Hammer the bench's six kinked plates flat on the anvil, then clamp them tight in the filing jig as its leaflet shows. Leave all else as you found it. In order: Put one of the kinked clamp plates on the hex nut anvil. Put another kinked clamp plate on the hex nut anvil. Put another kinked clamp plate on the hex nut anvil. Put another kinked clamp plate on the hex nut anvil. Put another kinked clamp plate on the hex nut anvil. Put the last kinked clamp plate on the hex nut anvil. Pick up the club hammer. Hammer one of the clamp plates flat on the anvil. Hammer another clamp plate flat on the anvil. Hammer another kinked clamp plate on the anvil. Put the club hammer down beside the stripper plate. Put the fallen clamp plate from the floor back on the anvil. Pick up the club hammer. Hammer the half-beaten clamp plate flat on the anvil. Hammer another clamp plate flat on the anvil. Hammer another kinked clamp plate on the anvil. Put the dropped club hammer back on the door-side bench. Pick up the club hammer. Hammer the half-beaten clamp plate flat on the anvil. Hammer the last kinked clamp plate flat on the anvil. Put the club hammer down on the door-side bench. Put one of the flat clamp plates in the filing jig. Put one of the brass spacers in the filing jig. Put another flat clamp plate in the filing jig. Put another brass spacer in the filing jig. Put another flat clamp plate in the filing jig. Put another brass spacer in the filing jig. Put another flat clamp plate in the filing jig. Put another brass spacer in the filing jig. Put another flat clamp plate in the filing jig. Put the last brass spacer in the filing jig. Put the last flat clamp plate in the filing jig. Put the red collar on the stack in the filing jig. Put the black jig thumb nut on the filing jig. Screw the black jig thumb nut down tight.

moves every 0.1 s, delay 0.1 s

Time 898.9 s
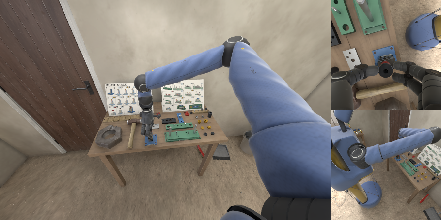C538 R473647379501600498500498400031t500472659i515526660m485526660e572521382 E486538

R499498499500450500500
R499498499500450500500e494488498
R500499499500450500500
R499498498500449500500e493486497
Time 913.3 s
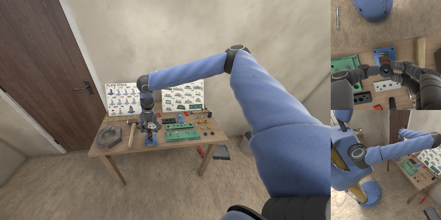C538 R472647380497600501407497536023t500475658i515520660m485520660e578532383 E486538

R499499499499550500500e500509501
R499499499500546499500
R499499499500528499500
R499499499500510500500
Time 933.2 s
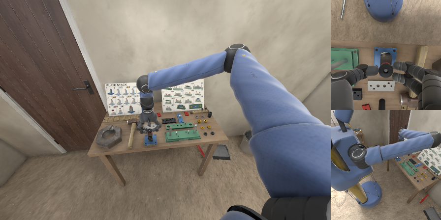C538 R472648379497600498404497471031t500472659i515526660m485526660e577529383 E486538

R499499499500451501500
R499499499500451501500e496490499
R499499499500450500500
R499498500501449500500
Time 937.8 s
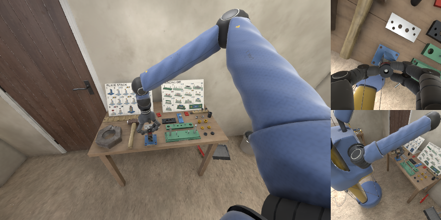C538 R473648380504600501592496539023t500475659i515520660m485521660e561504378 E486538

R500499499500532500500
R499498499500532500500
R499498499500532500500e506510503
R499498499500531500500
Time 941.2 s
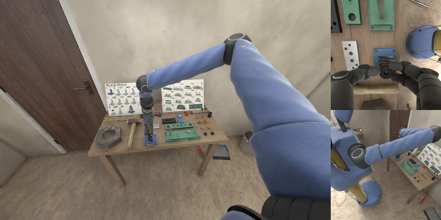C538 R473648380499600496504496400021t500476658i515516659m485522660e573521382 E486538

R498499499500505499500
R498499499500507499500
R498498499500509500500
R498498500500510500500
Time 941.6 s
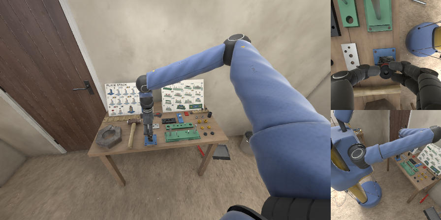C538 R473648380499600496496496400020t500476658i515515659m485522660e574522382 E486538

R497499500500511500500
R497498499500510500500
R497498499500508500500
R497498500500506500500i500492497
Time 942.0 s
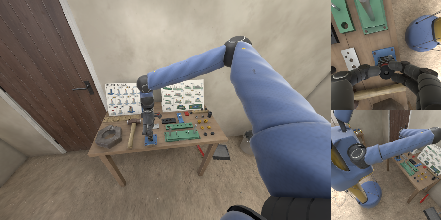C538 R473648380498600496483496402019t500477658i515515659m485523660e575523382 E486538

R497498500500505500500
R497498500500505500500
R497498500500504499500e497498500
R499499499500500500500t500515493i500493497m500480490e502502500
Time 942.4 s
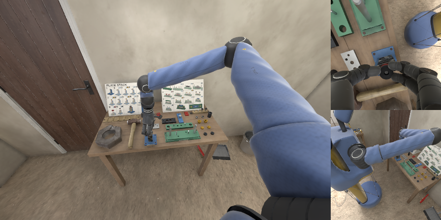C538 R473648380498600496477496403019t500477658i515514659m485523660e575523382 E486538

hold
hold
hold
hold
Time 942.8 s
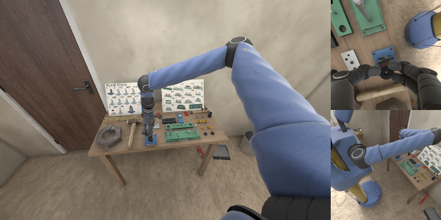C538 R474648380498600496478496402022t500475658i515515660m485524661e576523382 E486538

Ri500494497m500481491
Rt500507497i500497499m500490496
Rt500499500i500500501m500499500
Rt500498500i500502500m500501500
Rt500497500i500503500m500502500
Rt500497500i500504500m500503500
Rt500492500i500514500m500508499
Rt500494500i500516500m500508499
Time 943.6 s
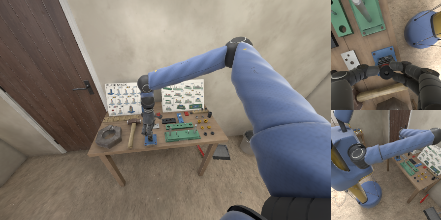C538 R474648380498600496478496403030t500471658i515520660m485528661e576523382 E486538

Ri500516500m500504499
Ri500505500m500499500
Ri500499500
Rt500501500
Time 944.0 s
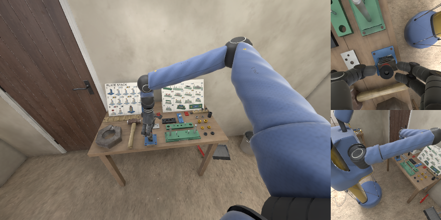C538 R474648380498600496478496403042t500467658i515533660m485531660e576523382 E486538

hold
hold
hold
R500490499
R500475499
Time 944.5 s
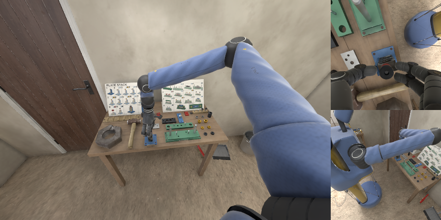C538 R474647379498600496478496403040t500468658i515531660m485531660e576523382 E486538

R500462496
R500455492e506474492
R500457487e503465489
R500465483e500461487
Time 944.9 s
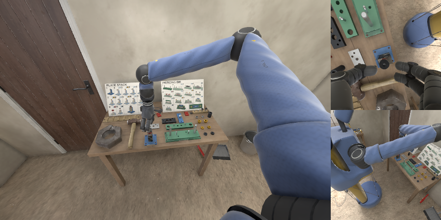C538 R474631377497600496478496403040t500468658i515531660m485531660e579511378 E486538

R500475481e500471490
R501482484
R501490490
R500495495
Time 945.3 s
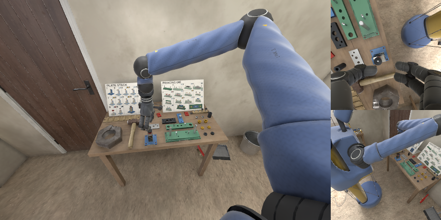C538 R475623371498600497478496403040t500468658i515531660m485531660e579503375 E486538

hold
hold
hold
hold
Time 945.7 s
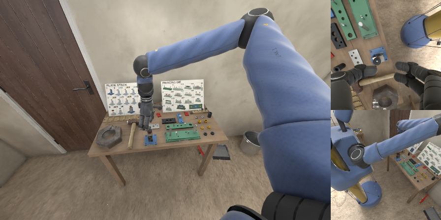C538 R475623371498600496478496403040t500468658i515531660m485531660e579503375 E486538

hold
hold
hold
hold
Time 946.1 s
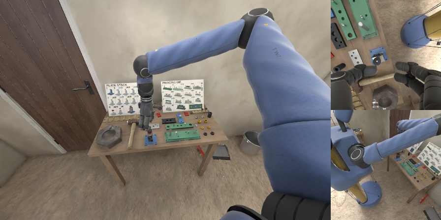C538 R475623371498600496478496403040t500468658i515531660m485531660e579503375 E486538

hold
hold
hold
hold
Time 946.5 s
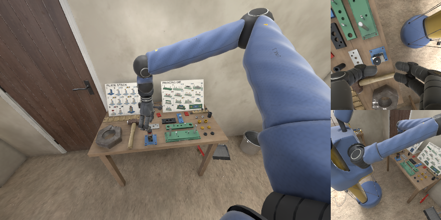C538 R475623371498600496478496403040t500468658i515531660m485531660e579503375 E486538

done
